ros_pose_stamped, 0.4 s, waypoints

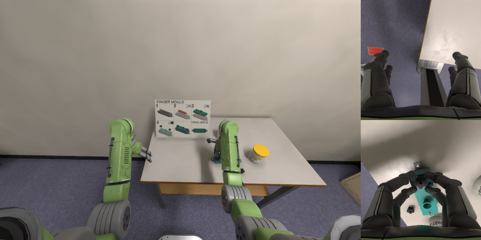R 551 -236 59, 0 0 -100, 97 -23 0, 17, tips 20 -19 146, 18 14 145, -18 16 145, -18 -17 146. L 466 251 139, 0 0 -100, 16 -99 0, 126, tips 18 74 147, 18 -74 147, -18 -74 147, -18 74 147. Base. Camera 117 2 754, 74 1 -67, 2 -100 0
right_pose: {position: {x: 0.5515, y: -0.2357, z: 0.0592}, orientation: {x: -0.783, y: -0.621, z: -0.002, w: 0.001}}
right_gripper: {position: 0.0168}
right_thumb: {thumb_x: 0.0196, thumb_y: -0.0186, thumb_z: 0.1458}
right_index: {index_x: 0.0184, index_y: 0.0142, index_z: 0.1448}
right_middle: {middle_x: -0.0184, middle_y: 0.0162, middle_z: 0.1455}
right_ring: {ring_x: -0.0184, ring_y: -0.0166, ring_z: 0.1456}
left_pose: {position: {x: 0.4664, y: 0.2513, z: 0.1386}, orientation: {x: -0.997, y: -0.079, z: 0.001, w: 0.001}}
left_gripper: {position: 0.1261}
left_thumb: {thumb_x: 0.0184, thumb_y: 0.0740, thumb_z: 0.1466}
left_index: {index_x: 0.0184, index_y: -0.0741, index_z: 0.1465}
left_middle: {middle_x: -0.0184, middle_y: -0.0741, middle_z: 0.1465}
left_ring: {ring_x: -0.0184, ring_y: 0.0741, ring_z: 0.1465}
base: {forward: 0.0000, left: 0.0000, turn_left: 0.000}

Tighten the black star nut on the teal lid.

right_pose: {position: {x: 0.5513, y: -0.2370, z: 0.0584}, orientation: {x: -0.784, y: -0.621, z: -0.001, w: 0.002}}
right_gripper: {position: 0.0318}
right_thumb: {thumb_x: 0.0179, thumb_y: -0.0241, thumb_z: 0.1462}
right_index: {index_x: 0.0184, index_y: 0.0236, index_z: 0.1467}
right_middle: {middle_x: -0.0184, middle_y: 0.0231, middle_z: 0.1468}
right_ring: {ring_x: -0.0184, ring_y: -0.0231, ring_z: 0.1464}
left_pose: {position: {x: 0.4670, y: 0.2510, z: 0.1383}, orientation: {x: -0.997, y: -0.079, z: 0.001, w: 0.001}}
base: {forward: 0.0000, left: -0.0001, turn_left: 0.000}
